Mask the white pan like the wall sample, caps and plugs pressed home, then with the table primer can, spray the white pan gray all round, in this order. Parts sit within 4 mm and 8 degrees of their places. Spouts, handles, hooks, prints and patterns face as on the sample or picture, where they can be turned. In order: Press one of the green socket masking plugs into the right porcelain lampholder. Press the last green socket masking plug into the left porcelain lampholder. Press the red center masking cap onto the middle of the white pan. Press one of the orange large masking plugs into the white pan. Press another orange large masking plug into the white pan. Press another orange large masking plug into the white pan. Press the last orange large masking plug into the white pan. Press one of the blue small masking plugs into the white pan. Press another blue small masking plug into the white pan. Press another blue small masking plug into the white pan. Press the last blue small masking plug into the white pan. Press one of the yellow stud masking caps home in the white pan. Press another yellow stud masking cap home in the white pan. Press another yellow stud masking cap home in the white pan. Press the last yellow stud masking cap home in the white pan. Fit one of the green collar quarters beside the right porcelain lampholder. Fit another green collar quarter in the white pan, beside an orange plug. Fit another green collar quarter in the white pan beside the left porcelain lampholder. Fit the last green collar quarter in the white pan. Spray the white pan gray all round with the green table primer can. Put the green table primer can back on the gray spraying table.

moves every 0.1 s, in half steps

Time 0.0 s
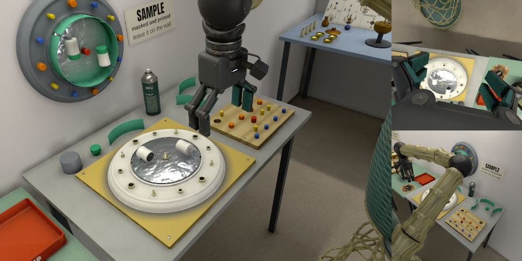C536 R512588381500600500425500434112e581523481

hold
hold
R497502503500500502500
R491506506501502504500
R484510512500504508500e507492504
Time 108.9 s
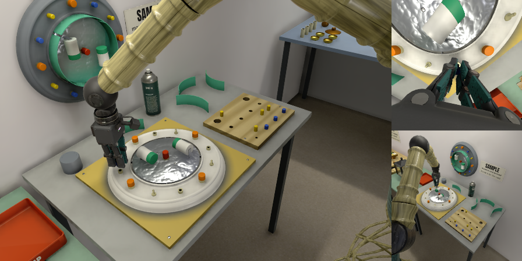C536 R438652424500600500480500402009e531518419

hold
hold
hold
hold
R501506498
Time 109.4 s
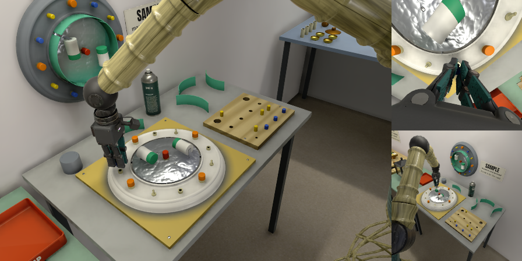C536 R438652424500600500480500402009e531518419

R503512495
R503516495
R501516498
R500518500
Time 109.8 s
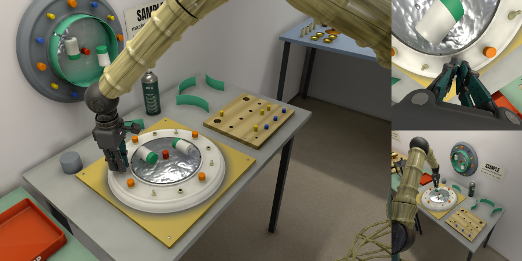C536 R438656423500600500480500402009e530520418

R500518500
R500518500
R500522500
R500524500
hold
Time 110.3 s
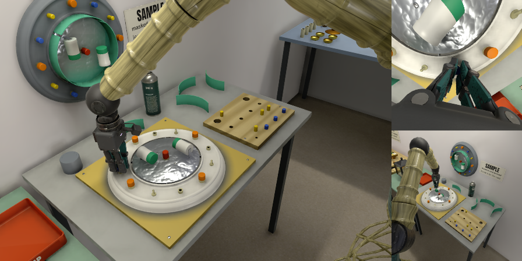C536 R438656423499600500480500402009e529521418

hold
R500514500
R500504500500500498521
R500502500
hold
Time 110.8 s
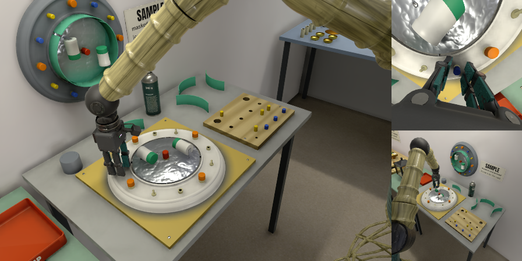C536 R438657423500600500480500402030e530521418

hold
hold
hold
hold
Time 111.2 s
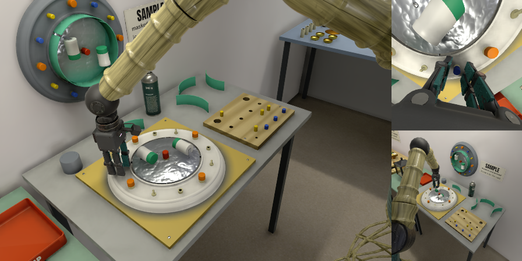C536 R438657423500600500480500402030e530521418

R500478500
R504454501
R518430508
R535418516500500500503
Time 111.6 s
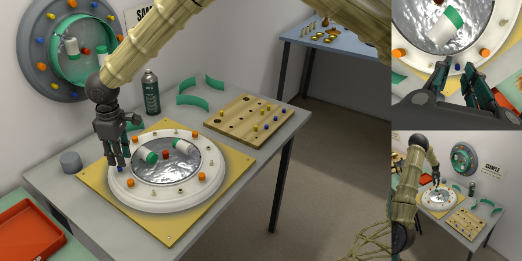C536 R441646424500600500480500402030e533515419

R554416526
R570426534
R582444539
R592462545
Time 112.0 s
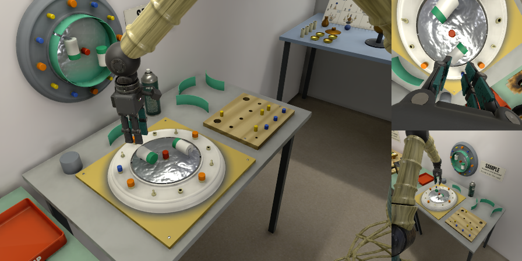C536 R456632432499600500480500402033e546497423

R598480548
R601492549
R601498549
R600500547
